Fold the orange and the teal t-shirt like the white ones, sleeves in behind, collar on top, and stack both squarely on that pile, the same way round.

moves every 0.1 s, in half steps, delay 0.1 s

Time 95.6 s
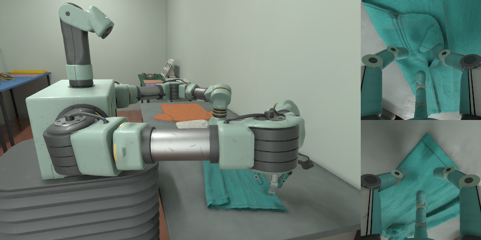C519 R572607396500600501402500480045t500469647i527516647m473515647e535541336 L540607462501600500598499521046t500531647i527484647m473485647e491553512

R507502477500548500500 L489498485506512479500
R508504479500550500500 L489500487508512479500
R507506481500550500500i499499500m501500500 L489500487506512479500
R505506484500550500500t500504499i494497498m505497498 L492500488508512479500
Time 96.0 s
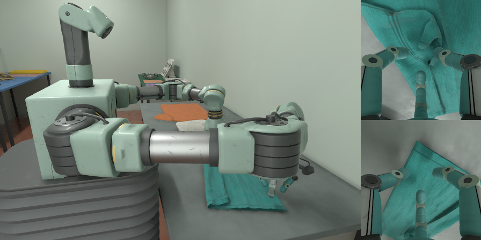C519 R574607393500600500400500506043t500470647i526515647m474515647e535542333 L539607459512599503598487514046t500531647i527484647m473485647e490554514

R503508484500550500500t500501500i499500500m501500500 L493500490506512479500
R504508486500548500500t500503499i496498499m504498499 L493502492508512479500
R504508486500548500500t500499501i501501501m499501501 L494502494506512479500
R503508489500548500500t500503499i496498499m503498499 L494502494506512479500
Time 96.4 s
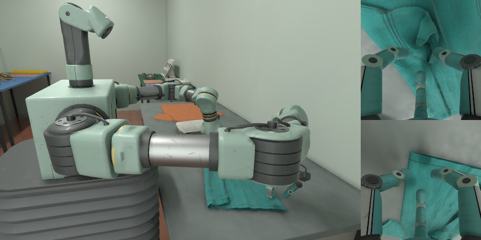C519 R575609390500600500406500535038t500472646i523514646m477513646e535544332 L539607458524597506597475507046t500531647i527484647m473485647e489554515

R501508491500550500500t500499500i501500500m499500500 L494502496507512481500
R500510494500550500500t500501500i501500500m499500500 L496504495505508484500
R500510494500548500500t500499501i502501501m499501501 L497506497505506490500
R501512496500534500500 L497508497502504493500
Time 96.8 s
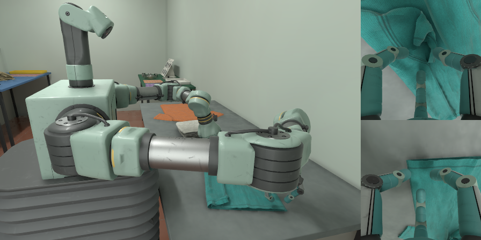C519 R576611389500600500420500560036t500473646i522513646m477513646e535547331 L538608457536593508593464499046t500531647i527484647m473485647e488555516

R499512496500520500500 L497508499503504495500
R497514499500508500500 L497510499
R497514499500504500500 L500510500503502497500
R497516499500504500500 L499512498503502497500
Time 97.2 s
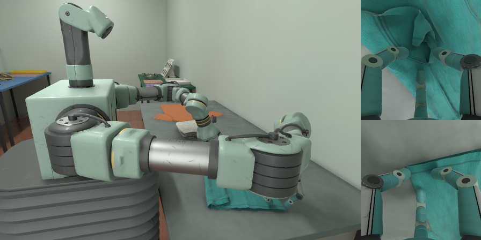C519 R576613388500600500430500572038t500473647i524514647m477514647e535549330 L538610457539592508592461497046t500531647i527484647m473485647e488556516

R499516498 L499512498503502495500
R497512499
hold
hold
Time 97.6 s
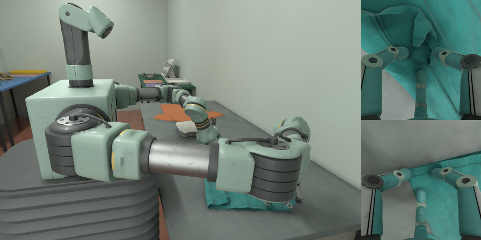C519 R576616388500600500431500573038t500473647i524514647m477514646e535551331 L539612457541591509591459495046t500531647i527484647m473485647e488558516

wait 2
Rm499500500 L500498500
hold
Rt500501500 L503498501
hold
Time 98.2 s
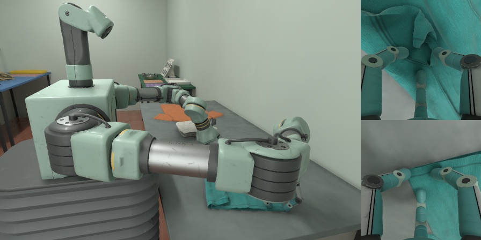C519 R576616388500600500432500573038t500473647i523513647m477514646e535551330 L539612457541591509591459495046t500531647i527484647m473485647e488558516

L500498500
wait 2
L504498499
Rt500499500m500500501 L510498499
L516498499
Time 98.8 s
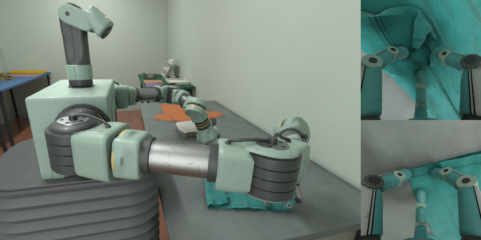C519 R576616388500600500432500573037t500474647i523513646m477514646e535551331 L539612457541591509591459495046t500531647i527484647m473485647e488558516

L521498500
L525498498
Rm499500500 L529498499
L534498500
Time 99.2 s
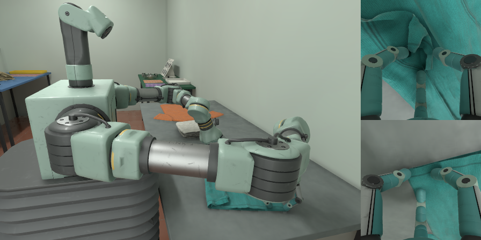C519 R576616388500600500431500573037t500473647i523513646m477513647e535551331 L542612457541591509591459495046t500531647i527484647m473485647e489558515

L538498500
L544498499
L546498498
L548496499
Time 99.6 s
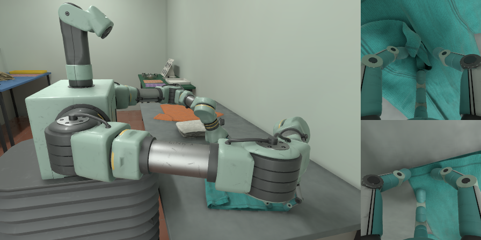C519 R576616388500600500431500573037t500473647i523513646m477513647e535551330 L549612457541591509591459495046t500531647i527484647m473485647e491558513

L546498500
L546496500
L544498499
L540496500
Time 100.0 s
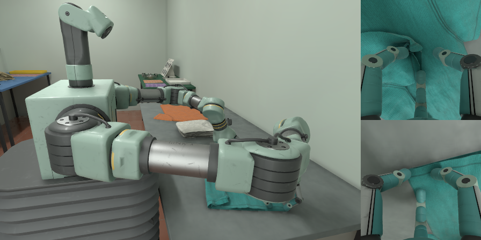C519 R576616388500600500431500573037t500473647i523513646m477513647e535551330 L557612457541591509591459495046t500531647i527484647m473485647e493558510

L535498499
L530498501
Ri500501500 L525498500
L521498500
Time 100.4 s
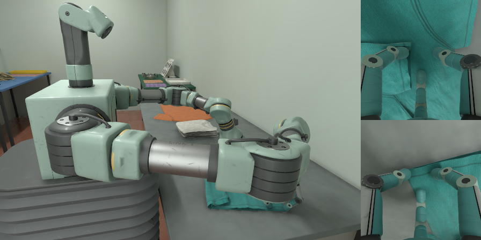C519 R576616388500600500431500573037t500473646i523513646m477513647e535551330 L563612457541591509591459495046t500531647i527484647m473485647e495558507

Ri500501501m498501501 L516498499
L511498501
hold
hold
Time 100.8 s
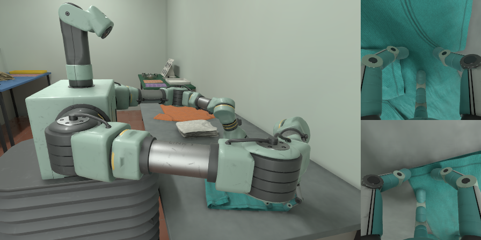C519 R576616388500600500431500573038t500473646i523514647m477514647e535551330 L567612457541591509591459495046t500531647i527484647m473485647e497559505

hold
Ri501501500 L506494506497500511500
L513490513496500520500
Rm499500500 L519488519493500530500
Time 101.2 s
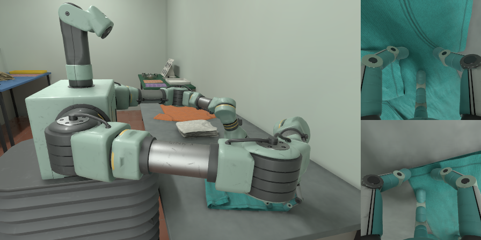C519 R576616388500600500431500573038t500473646i523514647m476514647e535551330 L567612457539592509592462495046t500531647i527484647m473485647e497559505

L519490519493500532500
L519492519491500532500
L516494518493500532500
L516494516493500532500
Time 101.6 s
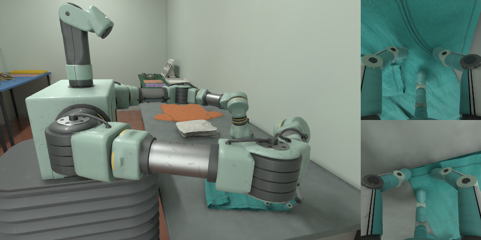C519 R576616388500600500431500573038t500473646i523514646m477514647e535551330 L570611460521598505598479497046t500531647i527484647m473485647e500555500

L513496513493500532500
L510498512495500523500
L507502510496500514500
L506510511498500507500
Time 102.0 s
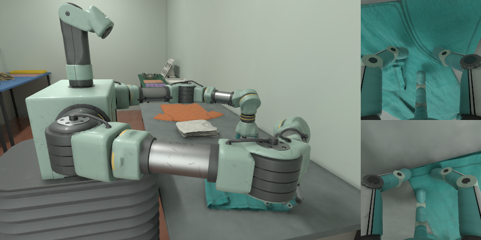C519 R576616388500600500431500573038t500473646i523514646m476514647e535551330 L573611462505600501600495497046t500531647i527484647m473485647e505552491

Ri501500501 L505518509500500506500
L504526507500500506500
L504528505499500504500
Rt500499501 L501520504499500503500
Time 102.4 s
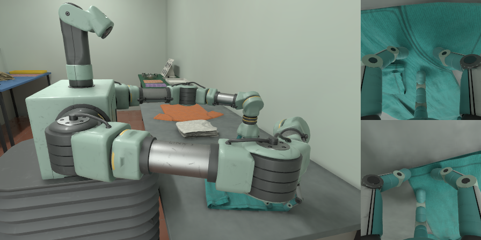C519 R576616388500600500431500573038t500473646i523513647m476513647e535551330 L574615464501600500600499497046t500531647i527484647m473485647e506553488

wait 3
Ri502501501m500501500 Lt500501499
hold
Rt500499500 L494502500
L490502501t500501500
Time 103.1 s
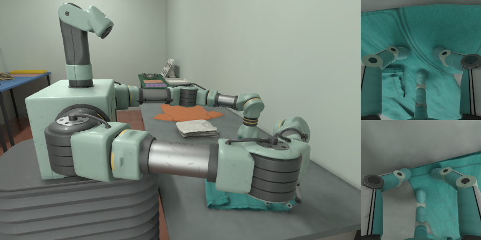C519 R576616388500600500432500573038t500473647i523514647m476514647e535551330 L574616464500600500600500497046t500531646i527484646m473485646e507554486

R496502501500498500500 L485502500500498500500
R494502502500496500500 L482502502500496500500
R492502502500494500500i502500500 L475502502500494500500t500500501m500499501
R490502503500492500500t500500499i502501500 L470502503500492500500t500499501m500498501
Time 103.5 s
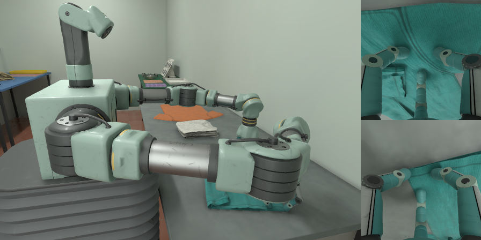C519 R576616388500600500431500572038t500472647i523513647m476514646e535551331 L573616464500600500600500498046t500532646i527485646m473485646e506554488

R489502504500490500500 L463502503500490500500
R487500504500488500500m500500501 L457502503500488500500i501498501
R484500503500486500500t500499500 L452502501501486502500
R484500503498486501500t500503500i496498499m504498499 L448502502501486502500
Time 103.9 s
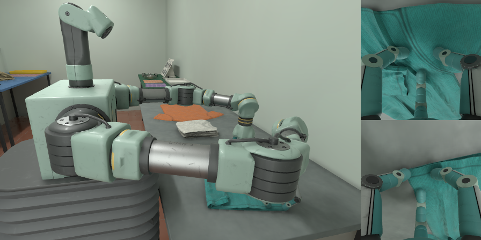C519 R575616388500600500428500569038t500472646i523513646m477514646e535551330 L568616464501600500600499503045t500531647i527485646m474485647e503554494

R484500503498486501500t500506498i492495497m508495496 L446504501501486502500
R485500505498486501500t500507498i491495497m509495496 L446504501500486500500t500500499
R485500505500486500500t500504499i495497498m505497498 L448504500500486500500m499498500
R485498507500486500500t500501501i499500501m501500501 L449504498498486501500i501499500
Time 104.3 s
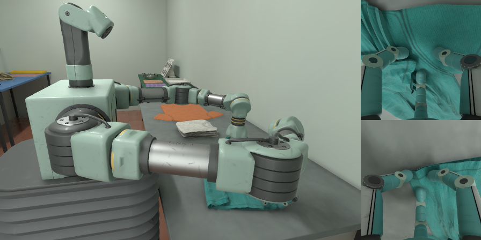C519 R573617389500600500422500563025t500477645i517510644m483510644e534550330 L560616464500600500599500510046t500531647i527485647m474485647e499555501

R487498504500488500500t500499501i502501502m498501502 L453502498499488503500
R489498504500490500500 L460502498501490502500e483518520
R490498503500492500500t500499501 L466502498501492502500e491516511
R492498502500494500500m499501501 L472502498500492500500t500500501i501498501m499498501
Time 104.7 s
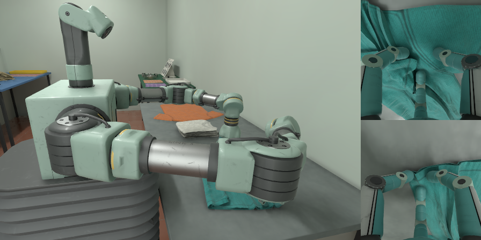C519 R571617390500600500418500557024t500478645i517510645m483509645e534550330 L553616464500600500598500517046t500531646i527485646m473484646e496556506

R494498502500494500500i502501501m498501501 L478502497
R494500502m499501501 L482502497500494500500
Lm498499501
Li501498501
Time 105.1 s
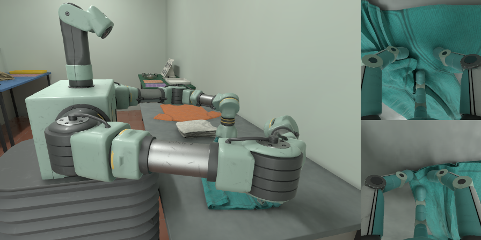C519 R570616390500600500416500554026t500477646i518510646m482510646e534550330 L550616464500600500598500521046t500531647i527484647m473484647e494558508

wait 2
Rm499501501 L494504502
hold
L494502502t500500499i501499500m499500500
L496492501500498500500
L498480501500496500500t500499499m500500501
L503470501500494500500t500501500i501500500
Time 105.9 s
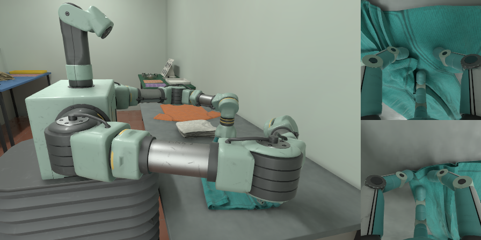C519 R570616390500600500416500554026t500477646i518510646m482510646e534550330 L549616464500600500598500522046t500531646i526484647m473485647e494558508

L508468499500492500500t500497499i495504498m505503498
L515476501500490500500t500492498i488507496m512507495
L522486503500490500500t500500501i499501500m503501499
L533492506500488500500t500498500i497502499m505503499
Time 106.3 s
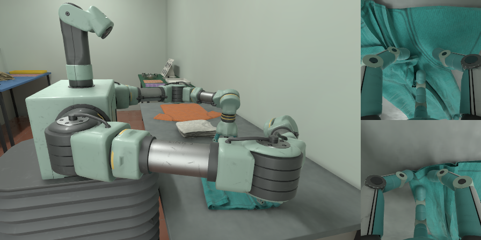C519 R570616390500600500416500554026t500477646i518510646m482510646e534550330 L550612464500600500597500526038t500528645i523487645m477487645e495555508

L544494507500488500500t500502501i505498502m496497502
L555496508500488500500
L560496510500488500500t500500501i502499502
L560496510502488499500m498499501
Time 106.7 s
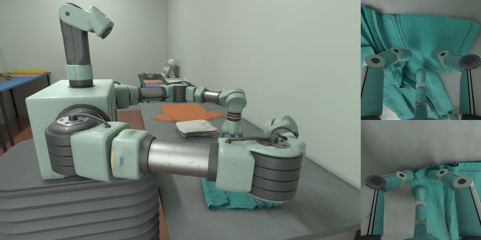C519 R570616390500600500416500554026t500477646i518510646m482510646e534550330 L557611465499600500595501532038t500527646i523487646m478487646e498554503

L558496511502488499500m500500501
L551498509501488497500i499500500
L542498507499488498500
L531500505
